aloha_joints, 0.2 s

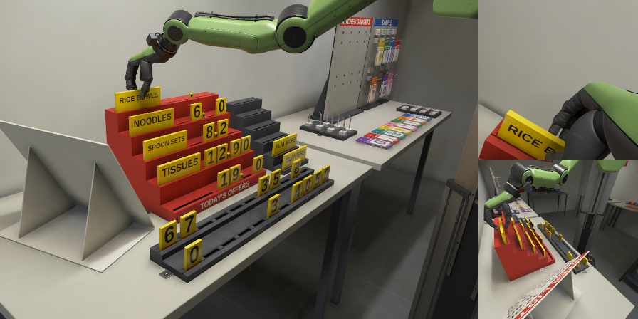R joints 40 27 49 -53 38, 666 -483 285, 14 -1 -99, 68 -73 11, 19, tips 15 30 124, 23 63 125, 6 63 125, -10 42 61. Torso joints 933. Base. Camera 574 618 526, -17 -92 -36, -99 15 7
[0.699, 0.464, 0.857, -0.925, 0.665, 0.19, 0.015, 0.030, 0.124, 0.023, 0.063, 0.125, 0.006, 0.063, 0.125, -0.010, 0.042, 0.061, 0.933, 0.000, 0.000, 0.000]

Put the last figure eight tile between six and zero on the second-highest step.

[0.700, 0.464, 0.857, -0.925, 0.665, 0.19, 0.015, 0.030, 0.124, 0.024, 0.063, 0.125, 0.006, 0.063, 0.125, -0.010, 0.041, 0.065, 0.933, 0.000, 0.000, 0.000]
